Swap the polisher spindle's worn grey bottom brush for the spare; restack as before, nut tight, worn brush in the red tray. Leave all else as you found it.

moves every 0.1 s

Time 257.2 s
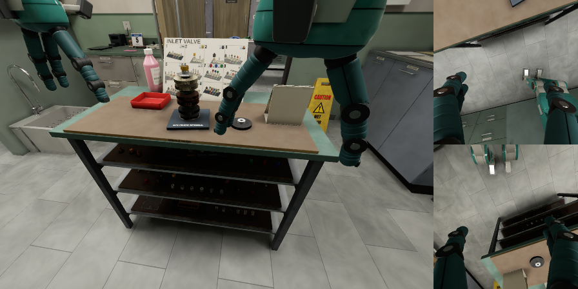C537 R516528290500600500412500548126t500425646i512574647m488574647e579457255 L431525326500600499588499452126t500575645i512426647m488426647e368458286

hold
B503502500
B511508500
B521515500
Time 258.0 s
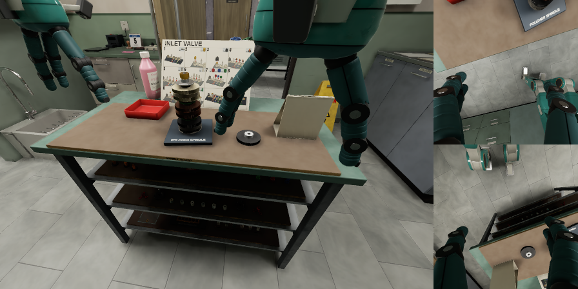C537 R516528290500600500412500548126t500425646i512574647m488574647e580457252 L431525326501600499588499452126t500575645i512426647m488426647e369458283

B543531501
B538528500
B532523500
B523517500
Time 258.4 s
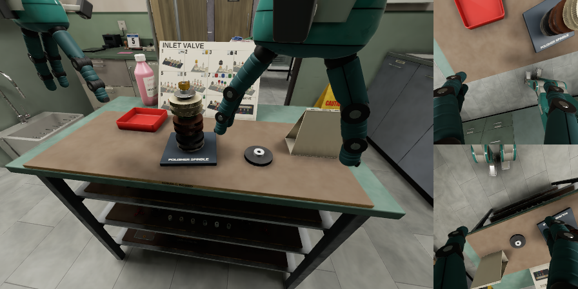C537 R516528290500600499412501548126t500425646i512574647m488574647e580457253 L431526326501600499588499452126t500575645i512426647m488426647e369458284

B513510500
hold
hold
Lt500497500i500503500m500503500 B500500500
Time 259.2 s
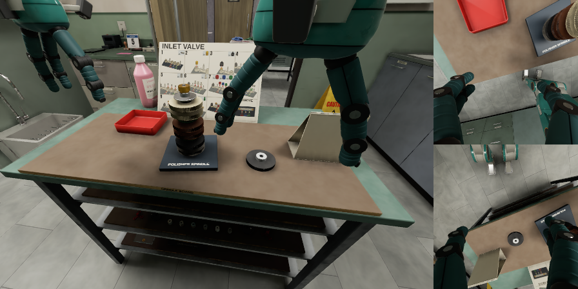C537 R516528290500600500412500548126t500425646i512574647m488574647e579457255 L431525326501600499588499453106t500562646i512439647m488439647e368458286

Lt500494500i500511500m500511500
Lt500495500i500511500m500511500
Lt500494500i500511500m500511500
Lt500493500i500511500m500511500
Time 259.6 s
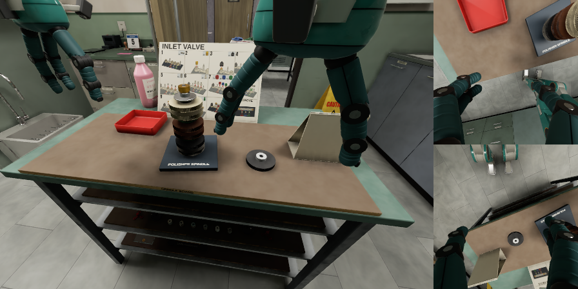C537 R516528290500600500412500548126t500425646i512574647m488574647e579457255 L431525326500600499588499453086t500555646i512452647m488452647e368458286

Lt500492500i500511500m500511500
Lt500492500i500511500m500511500
Lt500491500i500512500m500512500
L502500499500500499500t500491500i500505500m500505500
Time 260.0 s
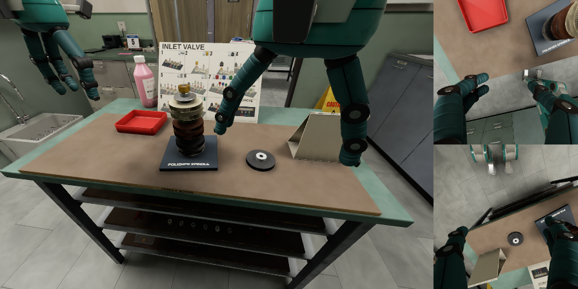C537 R516528290500600500412500548126t500425646i512574647m488574647e579457255 L431525326501600499588499453064t500546646i512465647m488465647e368458286

L506501498499499497500t500491500i500505500m500505500
L511503496497498495500t500491500i500503500m500503500e500503502
L517504494496497492500t500498499i500504499m500504499e501503501
L524503492495495489500t500487497i500513497m500513497e502503502
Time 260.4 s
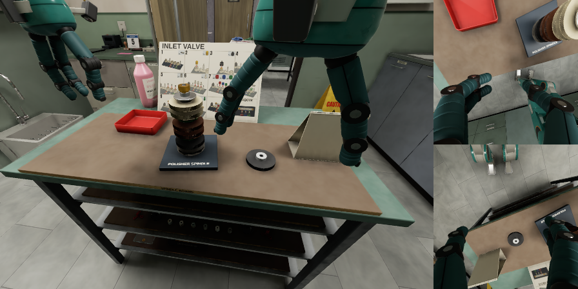C537 R516528290500600500412500548126t500425646i512574647m488574647e580457255 L437526324511599495589488457052t500537646i512469647m488469647e368459286

L530502490493493486500t500497500i500501500m500501500e501505502
L534501489492491483500t500488498i500507499m500507499e501507502
L539498489490490481500t500501501i500495501m500495501e502507503
L543495488488488480500e504508505
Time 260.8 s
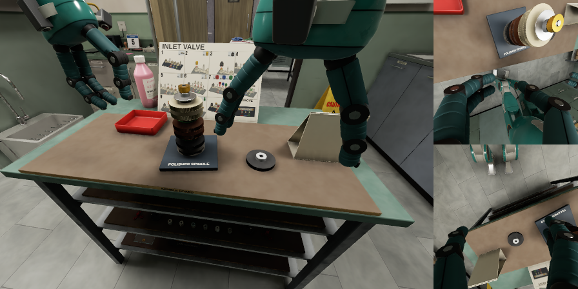C537 R516528290500600499412500548126t500425646i512574647m488574647e579457255 L454526318537592484588460473039t500529645i512473646m488473646e369462288

L547489490486485479500i500495501m500495501e503508505
L548486491484483477500e504510505
L549483494481481477500e506510507
L549474500479479477500e506509507
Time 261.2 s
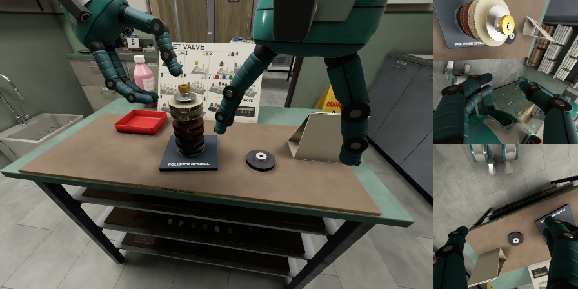C537 R516528290500600500412500548126t500425646i512574647m488574647e579457255 L476518315569569478572431510046t500532645i512470647m488470647e371466290

L547474505476477477500e506512507
L545473511474474477500e508513508
L540473519472473479500e509511509
L535478526468472481500e510511510
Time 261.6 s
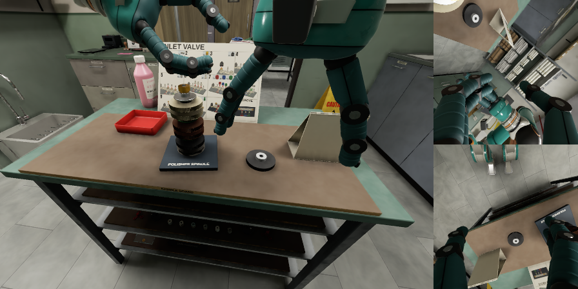C537 R516528290500600500412500548126t500425646i512574647m488574647e579457255 L496506321593534488534429562046t500532645i512469647m488469647e375471294

L529483532466470484500e511511510
L523492537464469487500e512511510
L517504539463469489500e513510511
L511514539463468492500
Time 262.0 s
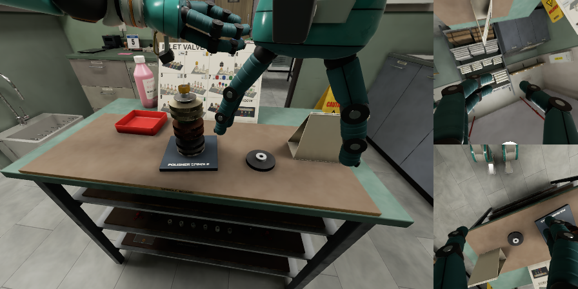C537 R516528290500600500412500548126t500425646i512574647m488574647e579457255 L506504338596519520486474595046t500532645i512469647m488469647e380475299

L506527537462468496500
L500532533464469500500
L495537528466470503500e517500513
L490538522469471507500e517501512
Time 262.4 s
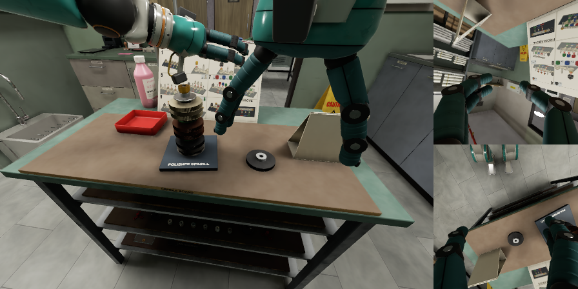C537 R516528290500600500412500548126t500425646i512574647m488574647e579457255 L505519352580539546443523579046t500532645i512469647m488469647e388477305

L486537516472474510500e517496512
L484529511476477512500
L482522506478479513500
L481515501481482514500
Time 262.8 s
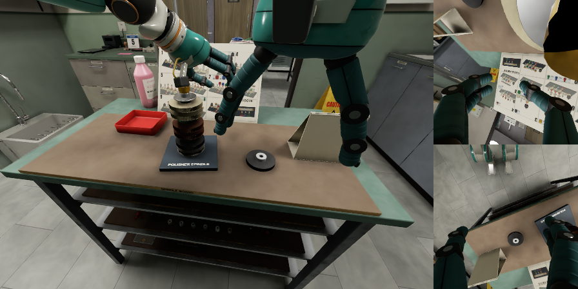C537 R516528290500600500412500548126t500425646i512574647m488574647e579457255 L497532357553569549416532545046t500532645i512469647m488469647e395474310

L482507497483486515500
L483500494484489515500
L483495492484491514500e512481508
L485491488485493513500e511480506
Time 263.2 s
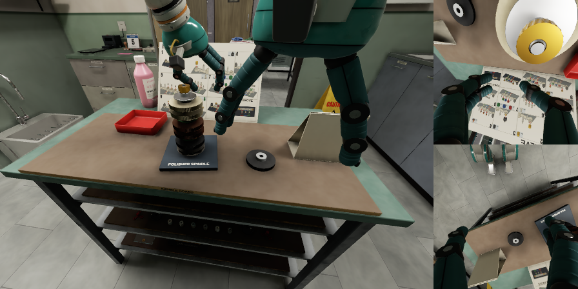C537 R516528290500600499412500548126t500425646i512574647m488574647e579457255 L489532353528589537405520524046t500532645i512469647m488469647e400467313

L487488486486495512500e510482505
L489485485487496510500e509483504
L489487483487498510500e508486503
L491483484488499509500e507486502
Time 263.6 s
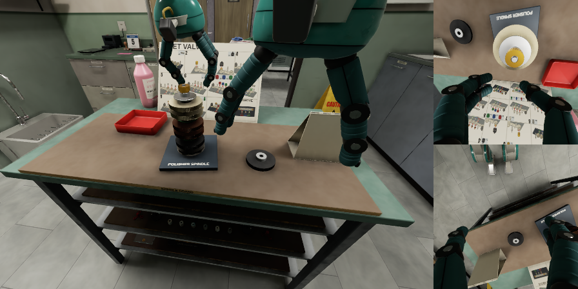C537 R516528290500600500412500548126t500425646i512574647m488574647e579458255 L484526346512597520402509517046t500532645i512469647m488469647e404460315

L492483483489500507500e505487501
L493486484490500506500e506490502
L495485487491500505500e505490501
L496488489492500504500e505492501
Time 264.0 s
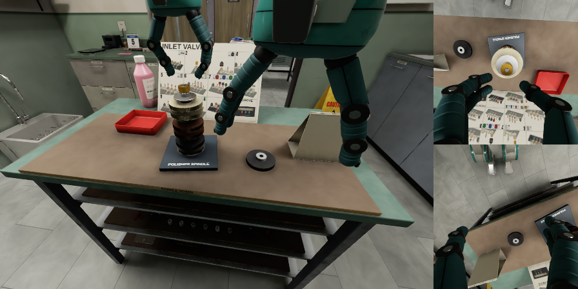C537 R516528290500600500412500548126t500425646i512574647m488574647e579457255 L481520339504600506401503516046t500532645i512469647m488469647e406455315

L497490490494501503500e502494500
L497494493496501503500e503496501
L498495496498500502500
L500498498499500501500
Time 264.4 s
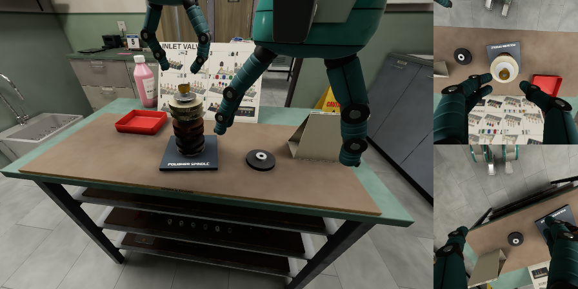C537 R516528290500600500412500548126t500425646i512574647m488574647e579457255 L479517336500600500401500517046t500532645i512469647m488469647e407453315

hold
hold
L500502500500503500500t500499500i500501500m500501500
L500507500500521500500t500498500i500502500m500502500
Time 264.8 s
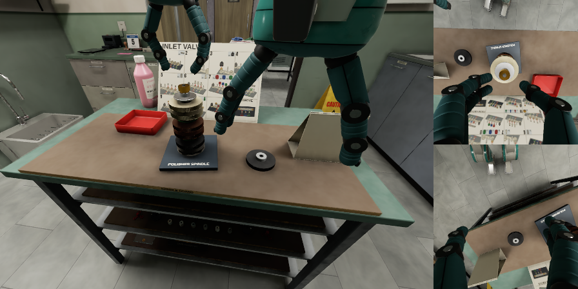C537 R516528290500600500412500548126t500425646i512574647m488574647e579457255 L480517336500600500403500523045t500532645i512470647m488470647e407453316

L500513499499540500500t500492499i500507499m500507499
L501517499499549500500t500498500i500502500m500502500
L501518499500549500500t500491498i500507499m500507499
L501516499500538500500t500501500i500499500m500499500e501505501
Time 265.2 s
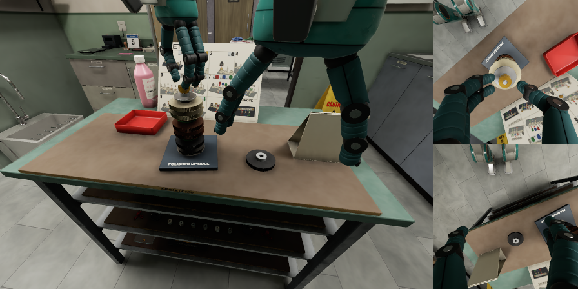C537 R516528290500600500412500548126t500425646i512574647m488574647e580457255 L480525336500600500440500580034t500526645i512475646m488475646e407457316

L500514499500523500500
L500508500500511500500
Lt500502501
hold
L500500500
Lt500496500i500503500m500503500
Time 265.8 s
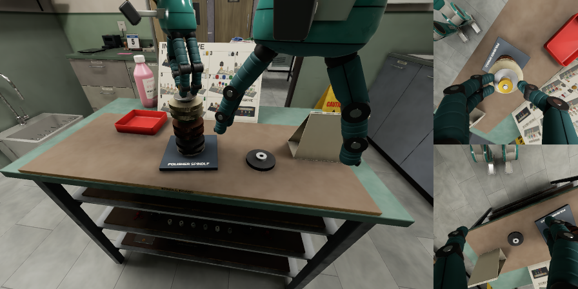C537 R516528290500600500412500548126t500425646i512574647m488574647e580457255 L480527336500600500453500588039t500529646i512473646m488473646e408458316

R501500499 Lt500495500i500504500m500504500
R503500498 L500500501t500495500
R506500497 Lt500495500i500504500m500504500
R508500496 L500500500500499500500t500495500i500504500m500504500
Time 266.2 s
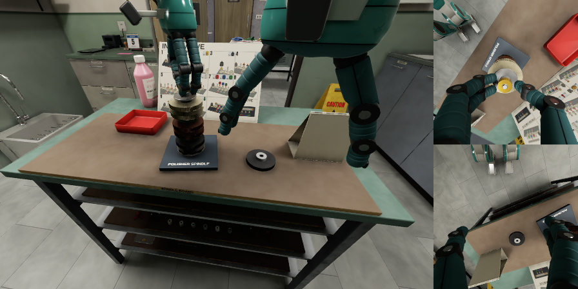C537 R518528289500600500412500548126t500425646i512574647m488574647e581457254 L480528336500600500453500588028t500523646i512477646m488477646e408458316

R510500495 L500500500500493500500t500495500i500504500m500504500
R513500494 L500500500500483500500t500495500i500504500m500504500
R515500492 L500500500500465500500t500495500i500504500m500504500
R516500491 L500500500501449500500t500499500i500504500m500504500
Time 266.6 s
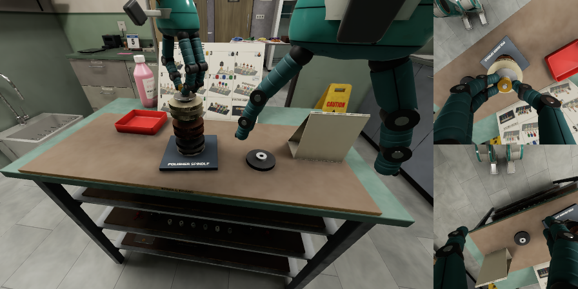C537 R524528286500600500412500548126t500425646i512574647m488574647e586457251 L480527336500600500423500563019t500518646i512482646m488482646e408458316

R517500491 L500500500501443500500t500501500i500504501m500504501e501497500
R518500491 L501500499500441499500i500499500m500504500
R520500490 L500499500500441499500m500505500
R520500490 L500500500500441500500m500506500
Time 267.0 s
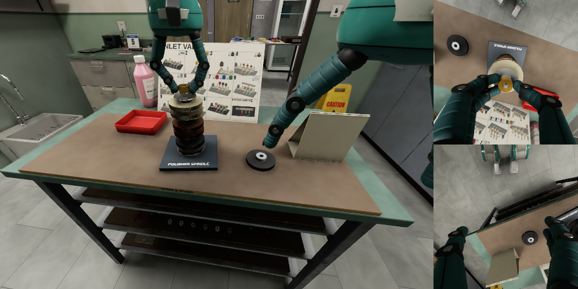C537 R532528282500600500412500548126t500425646i512574647m488574647e593457245 L480527336500600500402500480019t500520646i512482646m488485647e408458316

R520500490 L500500500500441500500t500498499i500501500m500501500e501498500
R520500490 L500500500500441500500t500491497i500506499m500505498
R519500490 L500499500501441500500t500484493i500512496m500510495
R518500490 L501500500501441500500t500479491i500515494m500514493
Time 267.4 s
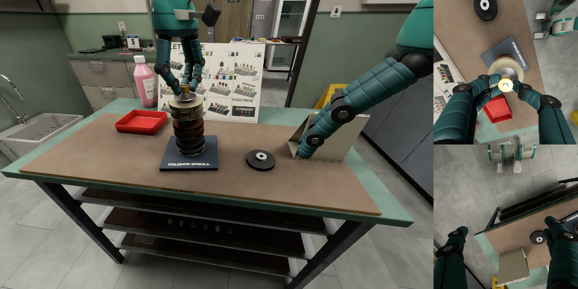C537 R540528277500600500412500548126t500425646i512574647m488574647e600456238 L480528336500600500455500411015t500518645i512485646m488488646e408458316

R518500491e512495485 L501499500501441499500i500513495m500513494e500497500
R517500492 L501499501500441499500m500512495
R515500492 L501499501500441500500
R514501493 L501499502501441500500
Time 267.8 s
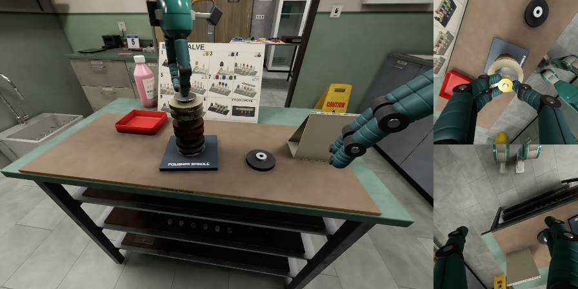C537 R547528273500600500412500548126t500425646i512574647m488574647e605455231 L480528335500600499541499409014t500517645i512485646m488488645e408457316

R512500495 L501499502501441500500i500513495e501497500
R509500496 L501499502501441500500
R506500497 L501499503501441500500
R504501498 L500499503501445500500
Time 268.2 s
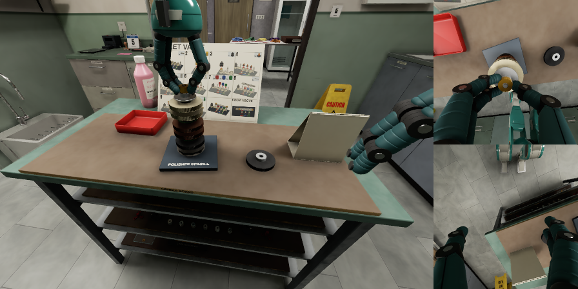C537 R551528271500600500412500548126t500425646i512574647m488574647e608455227 L480528335500600499596500473014t500517645i512485646m488488646e408457316

L499499503501466500500
L499499503501487500500
R500500500
hold
L500500500500500500500
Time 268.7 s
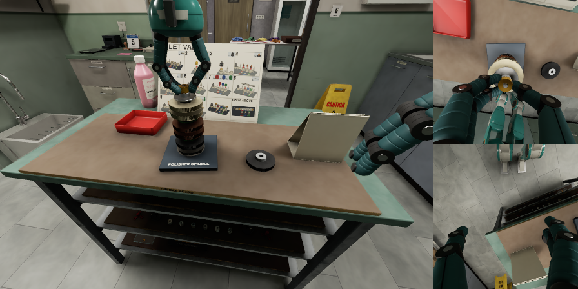C537 R551528271500600500412500548126t500425646i512574647m488574647e608455227 L480528335500600499600500494014t500517645i512485646m488488646e408457316

hold
hold
hold
L499499502t500484494i500512496m500510496
L499499503501502500500t500493498i500505499m500504499
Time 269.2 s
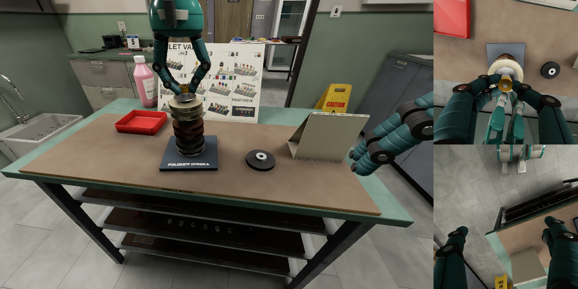C537 R551528271500600499412500548126t500425646i512574647m488574647e608455227 L480528335500600499600500493014t500517645i512485646m488488646e408457316

L499499503501505500500t500501500i500499500m500499500
L499499503500511500500t500502500i500498500m500498500
L499500503500529500500t500503500i500497500m500497500
L500500502500548500500t500503500i500496500m500497500
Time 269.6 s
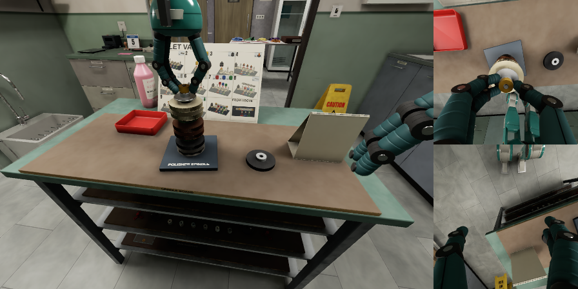C537 R551528271500600500412500548126t500425646i512574647m488574647e608454227 L480528336500600500592500461021t500521646i512482646m488485646e408458316

L500500500500557500500t500506499i500493500m500490500
L500500499500558500500t500507499m500488500e500499500
L500500499500558500500t500504500i500495500m500491500
L500500500499558500500m500496500
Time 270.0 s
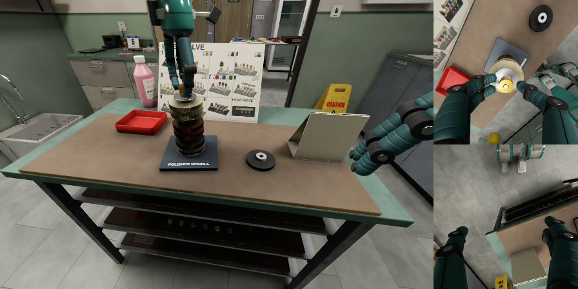C537 R551528271500600499412500548126t500425646i512574647m488574647e608455227 L480527336500600500529500404035t500527645i512476646m488474646e408458316

L500500500499559501500
L500500500500559501500t500499500e501499500
L500500500500558500500
L500500500499558500500
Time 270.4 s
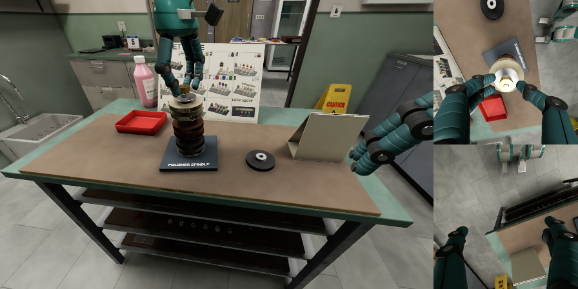C537 R551528271500600500412500548126t500425646i512574647m488574647e608454227 L480528336500600500444500417035t500526645i512475646m488474646e408458316

L500501500499558500500
L501500500500558500500e500498500
L500499500500559500500
L500499500500558500500
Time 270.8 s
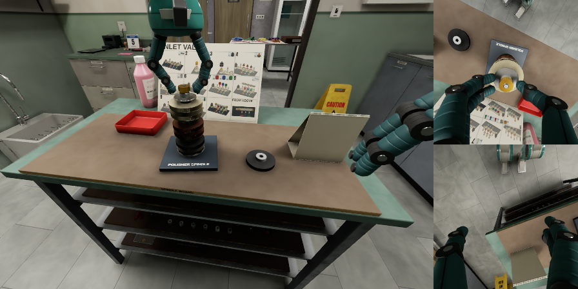C537 R551528271500600499412500548126t500425646i512574647m488574647e608455227 L480528336500600500400500491035t500526645i512475646m488474646e408458316

L499500500500558500500
L500500500500559500500
L500500500500558501500e500498500
L500501500500558501500
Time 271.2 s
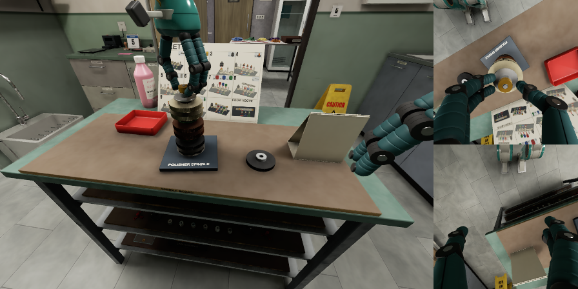C537 R551528271500600499412500548126t500425646i512574647m488574647e608455227 L480528336500600500430500571035t500526645i512475646m488474646e408459316

L500500500499558500500
L500500500499559500500
L500500500500558500500e501498500
L500500500500558500500
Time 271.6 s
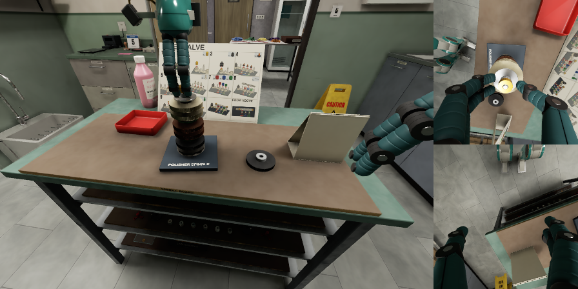C537 R551528271500600500412500548126t500425646i512574647m488574647e608455227 L480528336500600500511500599035t500526645i512475646m488474646e408459316

L500499500500558500500
L500500500500558501500
L500500500500558501500
L500500500500554500500e500498500
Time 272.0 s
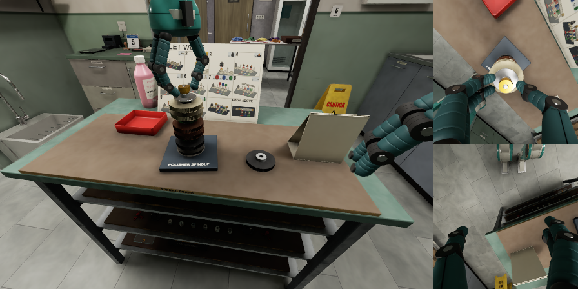C537 R551528271500600499412500548126t500425646i512574647m488574647e608455227 L480528336500600500583500556035t500526645i512475646m488474646e408460316

L500500500500534500500
L500500500500512500500
hold
hold
Lt500495500i500504500m500504500
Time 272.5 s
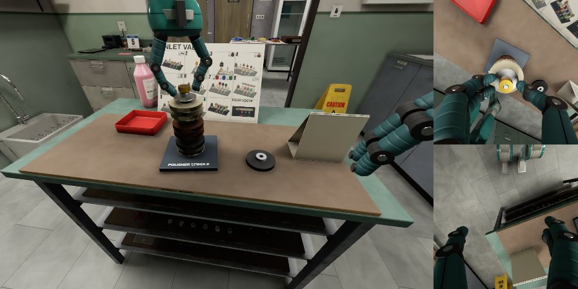C537 R551528271500600499412500548126t500425646i512574647m488574647e608455227 L480528336500600500593500538035t500526645i512475646m488474646e408459316

L500500500500499500500
Lm500504500
L500500500500498500500t500495500i500504500m500504500
L500500500500494500500t500495500i500504500m500504500
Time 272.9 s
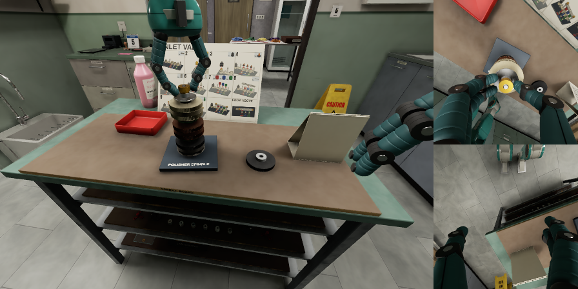C537 R551528271500600499412500548126t500425646i512574647m488574647e608455227 L480528336500600500591500541024t500521645i512480646m488479646e408459316

L500500500500487500500m500504500
L500500500500469500500t500501500i500504500m500504500
L500500500500451500500i500504501m500504501
L499500500500444500500i500504500m500504500
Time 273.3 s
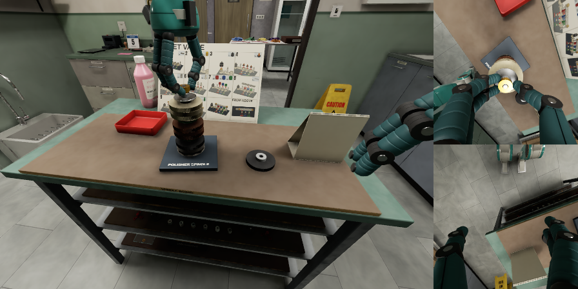C537 R551528271500600499412500548126t500425646i512574647m488574647e608455227 L480528336500600500556500583020t500521646i512484647m488483647e408460316

L500500500500442500500i500504500m500505500e500497500
L500500500501442500500i500505500m500501500
L501500501501441500500t500497499i500502499m500503499
L501499501500442499500t500489496i500507497m500509496
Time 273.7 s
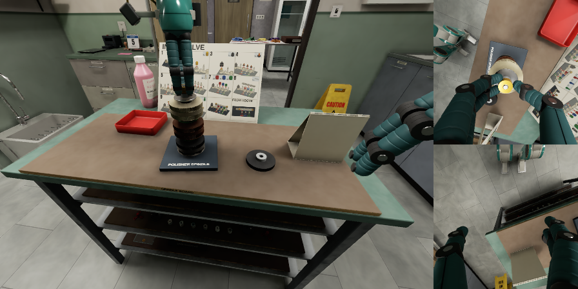C537 R551528271500600500412500548126t500425646i512574647m488574647e608455227 L480528336500600500472500596018t500520645i512487647m488484647e408459316

L501499501500442499500t500482493i500511495m500514494e500498500
L501499501501443500500t500482492i500514494m500516493
L501499501501442500500t500483493
L501499501501442500500m500516494
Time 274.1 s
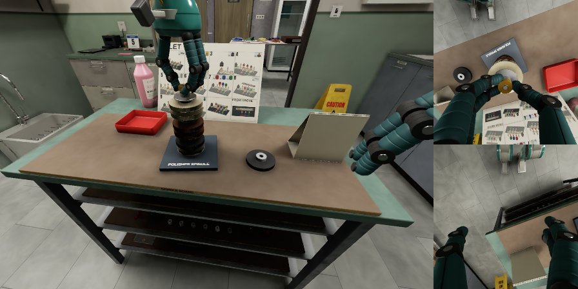C537 R551528271500600500412500548126t500425646i512574647m488574647e608454227 L480528335500600500408500540014t500518644i512488646m488485646e408459316

L501499502501441499500e501497500
L501499502501442499500
L500499502500443500500
L500499502500442500500
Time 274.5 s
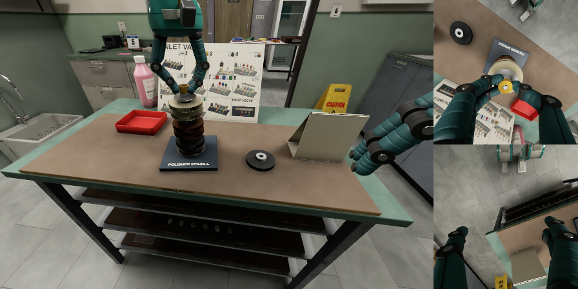C537 R551528271500600500412500548126t500425646i512574647m488574647e608454227 L480528335500600499410500456014t500518645i512488646m488486646e408459316

L500499502501441500500e500497500
L499499502501441500500
L499499502501442500500
L499499502500442500500
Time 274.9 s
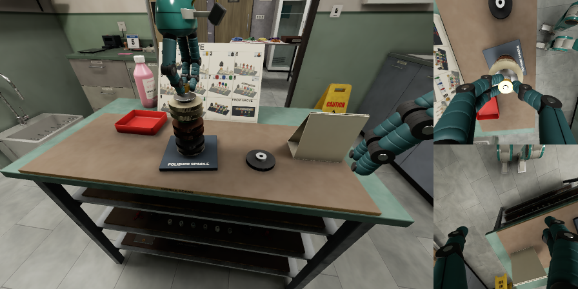C537 R551528271500600499412500548126t500425646i512574647m488574647e608454227 L480527335500600500477500403014t500518645i512489646m488486646e408458316

L498499501500442500500e499497499
L498499501501441500500
L498499501501441500500
L498499500500442500500
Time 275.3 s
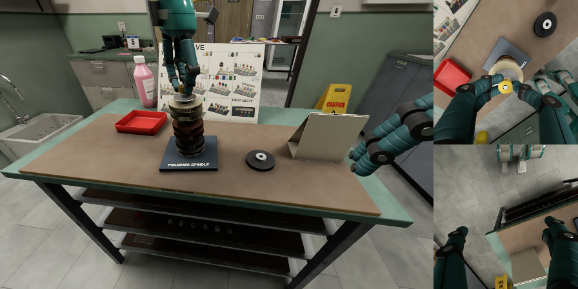C537 R551528271500600499412500548126t500425646i512574647m488574647e608455227 L480528336500600500561500421014t500518645i512489646m488486646e408458316

L498499500500442500500e500497500
L499499500500442500500
L499499500500446500500
L499499499500466500500
